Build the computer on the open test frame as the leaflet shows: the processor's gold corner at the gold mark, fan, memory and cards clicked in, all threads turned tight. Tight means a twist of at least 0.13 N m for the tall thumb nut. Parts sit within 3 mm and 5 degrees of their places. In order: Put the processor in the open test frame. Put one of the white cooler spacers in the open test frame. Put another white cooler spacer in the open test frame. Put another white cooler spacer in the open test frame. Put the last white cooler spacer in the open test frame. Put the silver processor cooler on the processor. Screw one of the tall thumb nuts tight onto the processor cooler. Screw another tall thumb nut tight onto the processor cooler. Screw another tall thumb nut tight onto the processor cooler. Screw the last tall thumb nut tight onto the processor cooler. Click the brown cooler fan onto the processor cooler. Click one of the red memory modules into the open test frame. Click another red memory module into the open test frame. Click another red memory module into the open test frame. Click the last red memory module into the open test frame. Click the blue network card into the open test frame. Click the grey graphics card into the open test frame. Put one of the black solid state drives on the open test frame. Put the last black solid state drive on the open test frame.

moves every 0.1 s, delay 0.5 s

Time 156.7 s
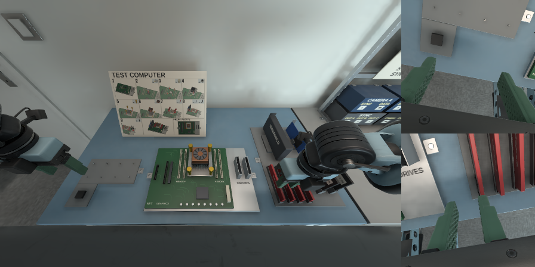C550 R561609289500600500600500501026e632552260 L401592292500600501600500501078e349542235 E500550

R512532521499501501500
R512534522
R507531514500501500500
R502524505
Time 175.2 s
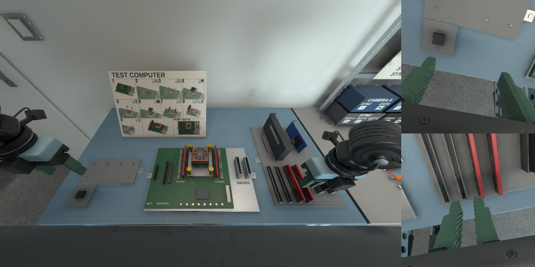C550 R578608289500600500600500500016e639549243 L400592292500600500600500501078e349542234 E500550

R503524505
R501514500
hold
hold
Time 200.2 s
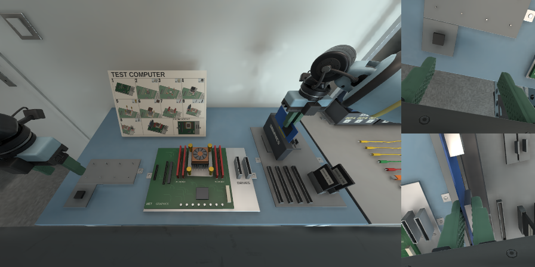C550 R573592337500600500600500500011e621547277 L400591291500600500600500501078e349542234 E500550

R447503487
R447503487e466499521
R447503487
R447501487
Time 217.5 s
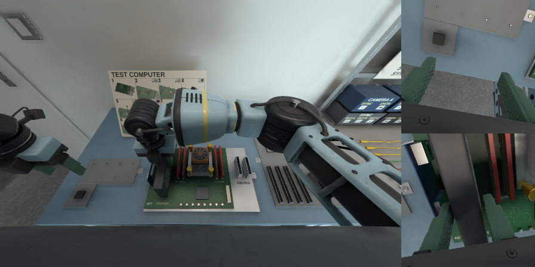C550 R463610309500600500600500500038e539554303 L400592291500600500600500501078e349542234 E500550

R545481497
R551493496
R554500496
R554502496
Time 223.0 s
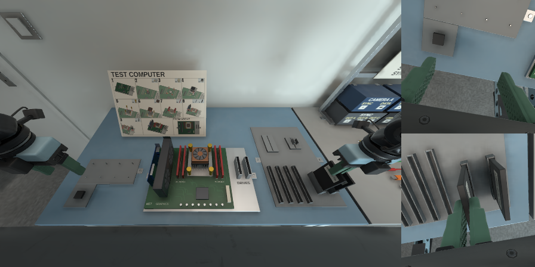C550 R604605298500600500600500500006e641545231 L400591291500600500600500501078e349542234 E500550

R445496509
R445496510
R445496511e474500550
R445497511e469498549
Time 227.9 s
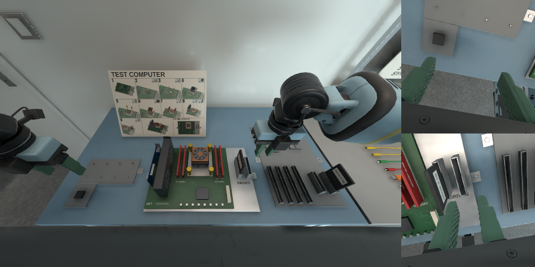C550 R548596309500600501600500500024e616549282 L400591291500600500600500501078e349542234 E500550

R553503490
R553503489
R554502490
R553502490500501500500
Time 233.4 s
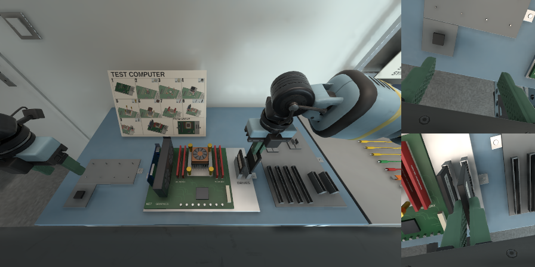C550 R540597312500600500600500500006e612549285 L400591291500600500600500501078e349542234 E500550

R500510501
R500511501
R500511500
R500516500
R500520500
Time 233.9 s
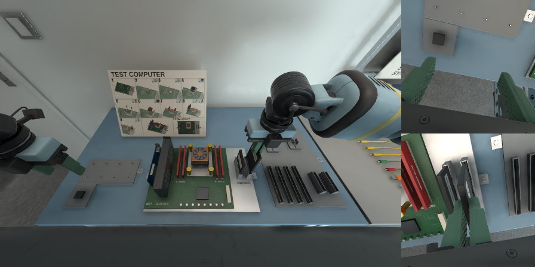C550 R540597312499600500600501500006e612549285 L400591291500600500600500501078e349542234 E500550

R500519500
R500516500
R500512500
R500508500
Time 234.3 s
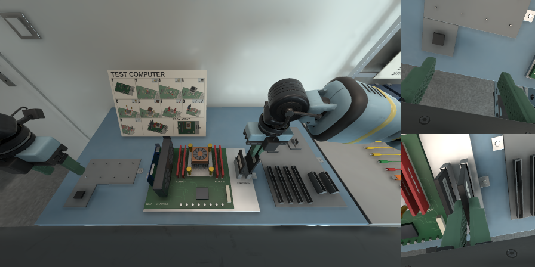C550 R541601312500600500600500500006e612551285 L400591291500600500600500501078e349542234 E500550

R500504500
hold
hold
R500500500
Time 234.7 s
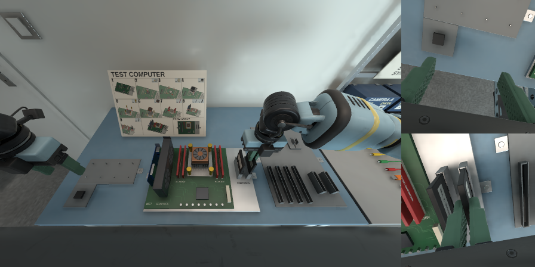C550 R541609312500600500600500500006e612555284 L400591291500600500600500501078e349542234 E500550

hold
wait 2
R500500500500500500518
hold
hold
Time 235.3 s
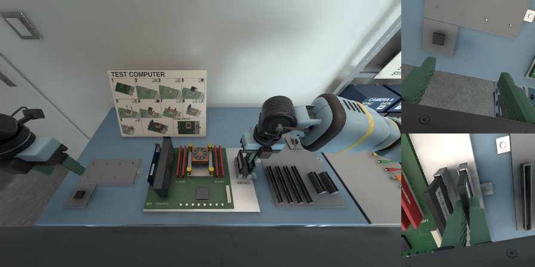C550 R541611312500600500600500500006e612556284 L400591291500600500600500501078e349542234 E500550

hold
R500496500
R500486500
R502474499
R506463497
R513459494
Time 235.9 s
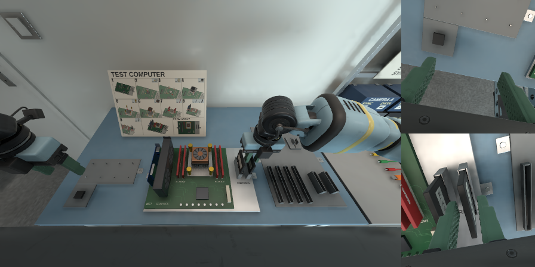C550 R541611312500600500600500500024e612556284 L400591291500600500600500501078e349542234 E500550

R523462490
R532470486
R538479484
R537487484
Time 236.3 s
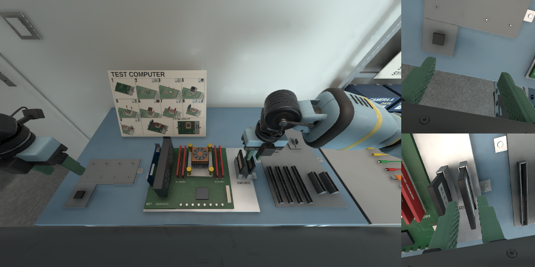C550 R541605312500600500600500500024e613553284 L400591291500600500600500501078e349542234 E500550

R529492487
R519496492
R509499497
hold
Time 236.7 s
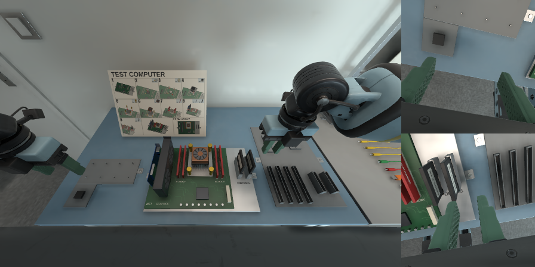C550 R550589308499600501600501500024e620546278 L400591291500600500600500501078e349542234 E500550

hold
hold
hold
hold
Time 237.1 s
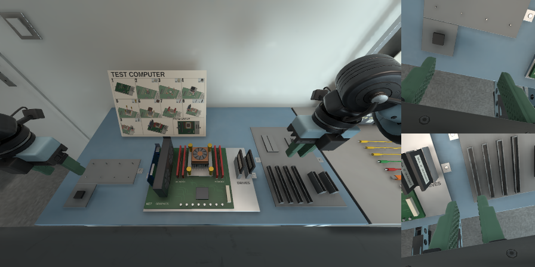C550 R562585303499600501600501500024e629545266 L400591291500600500600500501078e349542234 E500550

hold
hold
hold
hold
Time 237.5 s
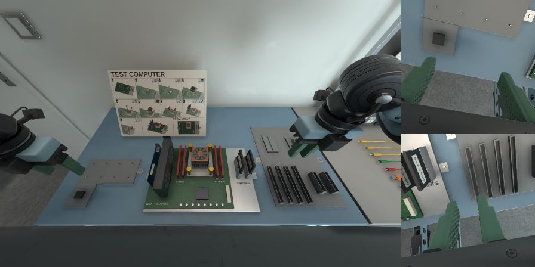C550 R563585302500600500600500500024e629545265 L400591291500600500600500501078e349542234 E500550

hold
hold
hold
hold
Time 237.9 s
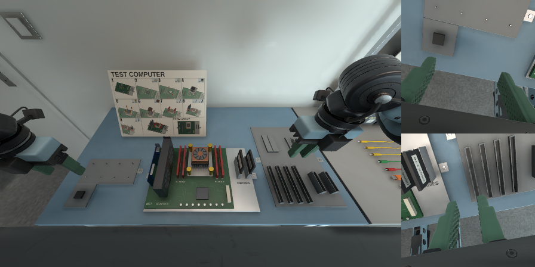C550 R563585302500600500600500500024e629545265 L400591291500600500600500501078e349542234 E500550

done
